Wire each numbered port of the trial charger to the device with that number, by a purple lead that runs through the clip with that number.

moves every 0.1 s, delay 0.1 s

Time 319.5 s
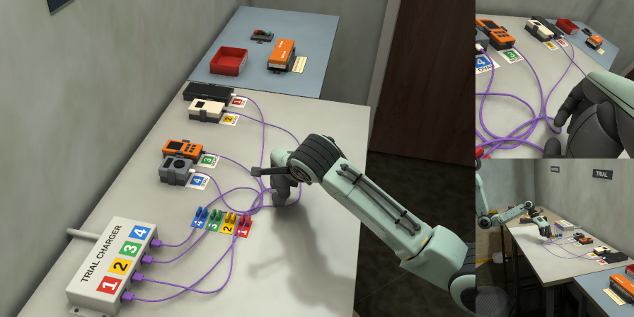C538 R521685449488599508500492600009t522536628i524575631m507552589r486548580e602660371

R499502498499501500500t500501500i500499500
Rt500501500i500502500m500500501r500500501
Ri500501500
R500501500
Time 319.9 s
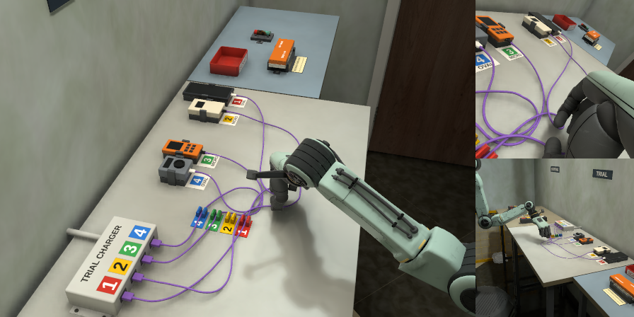C538 R521686448488599508503493600007t522537628i524575630m508552590r486548579e601660371

R500507500500502500500
R500514499500503499500
R500515499
R500512499499501500500
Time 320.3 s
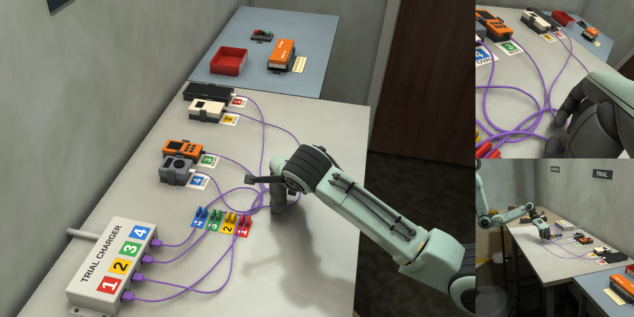C538 R521690448489599508505493600007t522537628i524575630m508552590r486548580e601660371

R500509500
R500507500
R500504500
hold
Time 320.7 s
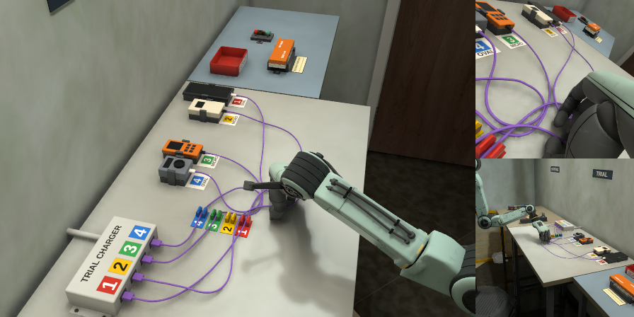C538 R521694448489599507506494600007t522537628i524575630m508552590r486548580e602660370

hold
Rt500501500i500499500
Rt500504500i500495500
hold
Rt500503500i501495500
Rt500502500i501495500
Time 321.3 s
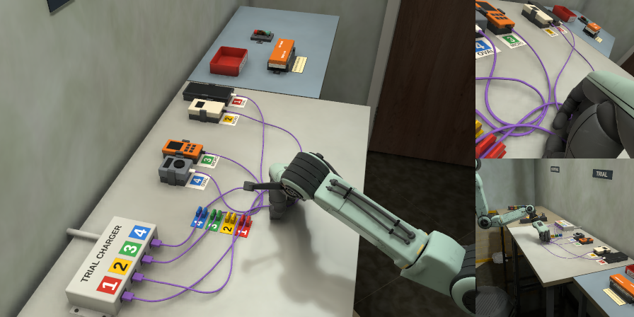C538 R521694448489599507506493600002t522541628i524571631m508552590r486548580e602660370

Rt500502500i501495500
Rt499503500i500495500
Rt500504500i500495500
Rt500504500i500495499
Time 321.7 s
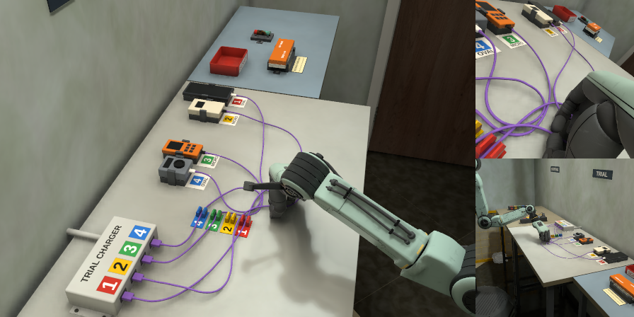C538 R521694448489599507506493600000t522543628i525564631m508552590r486548580e602660370

R500501500t500504500i501495499
Rt500504500
R500501500t500505500
Rt500503498i500496497m500500499r500500499
Rt500506496i501493495m500500496r500500497
Rt501509495i502490494r500500496
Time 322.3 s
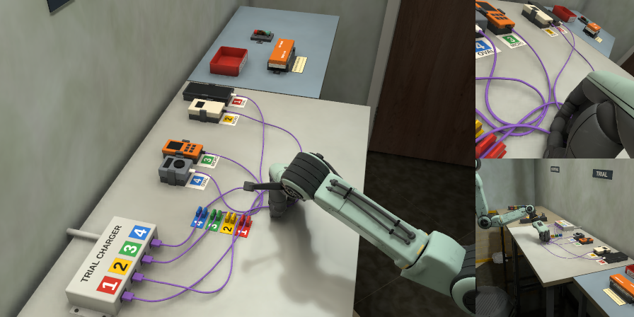C538 R521694448489599507506493600000t522546629i525562631m508552589r486548579e602660370

R500499500m500500496r500500496
R499494501501499500500m500500496r500500497
R498489502501497500500i502491494m500500496r500500497
R496486503500493500500t501508496i502492495m500500496r500501497
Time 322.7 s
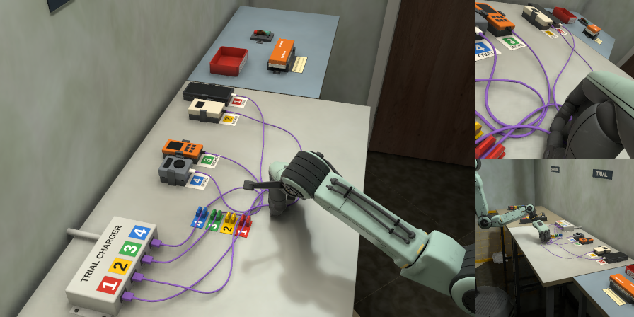C538 R521693448489599508505493600000t522546629i525562631m508552583r486548574e602660370

R492485504500489501500t500505497i501494496m500500496r500501497
R488486506500486500500t500504498i500495497m500500496r500501497
R486487507500483500500m500501497r500501497
R484489505500481500500i501495497r500501498
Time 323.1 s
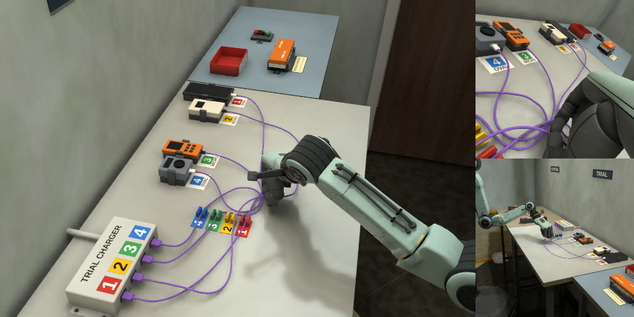C538 R516686450487599505487493599000t522546629i525562631m508553578r486550570e600659372

R482491504500480501500t500505498r500501499
R481494501500479501500t500506497i501494496r500501499
R481497499500480500500t501507497m500500499
R481498498500481500500t501508496i502493495
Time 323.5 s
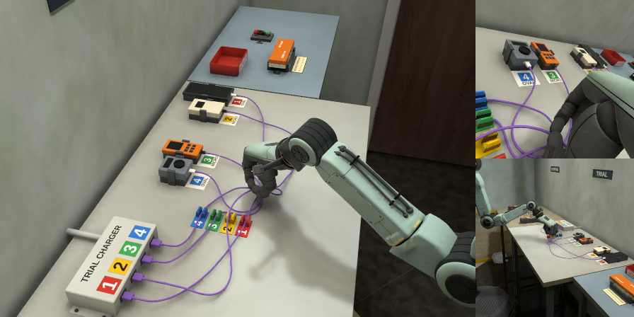C538 R508683451486599501457493590000t522546629i525562631m508554577r486551568e598659376

R483499498500483501500i502492495
R486501499500485501500t501509495i502491494
R489501499500487501500m500501499
R491502499500489500500t500508496i500492495r500501499
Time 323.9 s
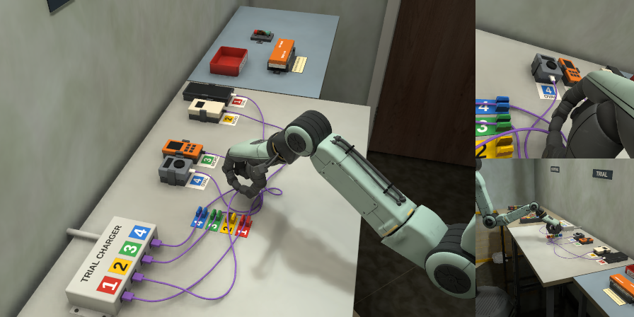C538 R501683451487599498436493576000t524546629i527562631m508554576r486551568e594657379

R492502499500492500500t499505497i498495496
R495501499500495501500t499504498i499495497m500500501
R499500500m500499501r500499501
Rm500499502
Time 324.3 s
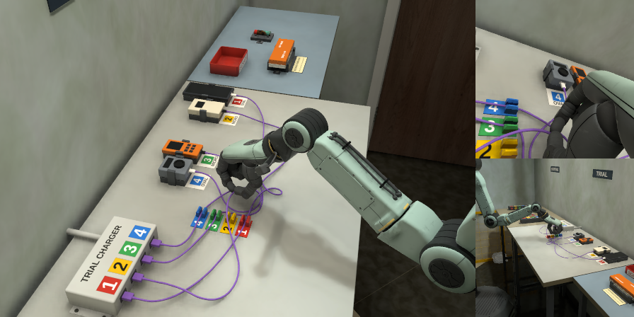C538 R498684450486599497428492569000t522546629i525562631m508554576r486552567e593657381

hold
Rr500500501
hold
R502502500500501499500
R504505500499502499500
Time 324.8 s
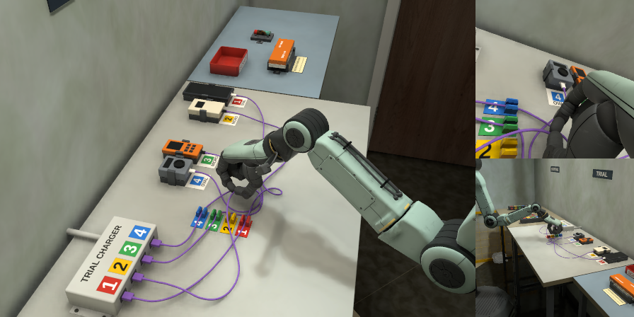C538 R499684450486599497428492569000t523546629i526562631m508553578r486551569e593657381

R505506500499502500500
R505506500
R504506500500501500500
R504505500500502500500
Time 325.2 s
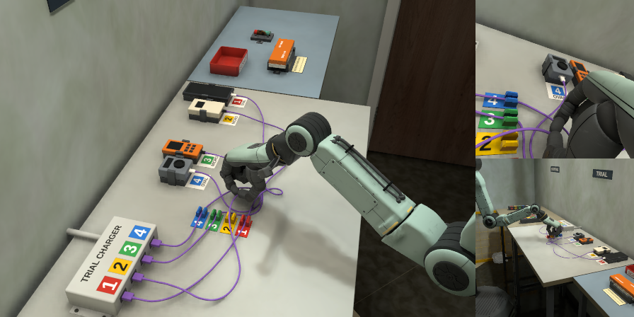C538 R501686450487599496429493571000t523546629i526562631m508553578r486551569e594657380

R502503500
R501501500
hold
hold
R499503501500499500500
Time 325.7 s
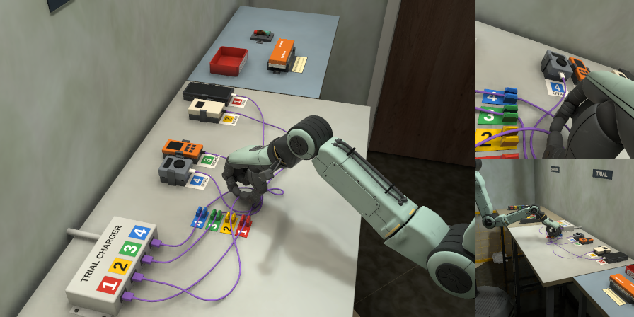C538 R502688450487599496431493572000t523546629i526562631m508553578r486551569e595658379

R498506501500498500500
R499507501
R500507501500499500500
R501507501
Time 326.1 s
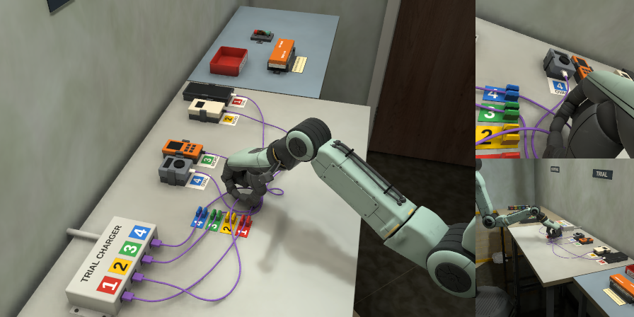C538 R501690451487599496429494570000t523546629i526562631m508553578r486551569e595658380

R501506501
hold
R500501500
hold
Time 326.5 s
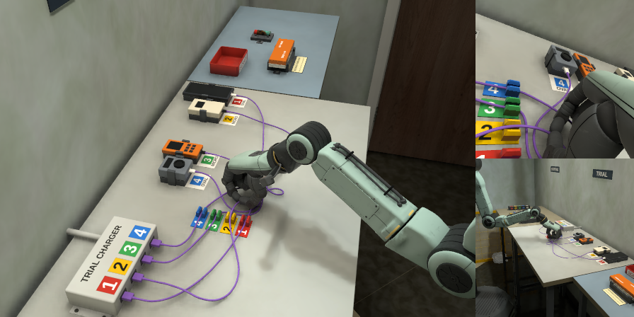C538 R501692451487599496429493570000t523546629i526562631m508553578r486551569e596658380

hold
R499501498499497496500
R497502497497495492500
R496502497496494489500t500505498
R497502497497494489500
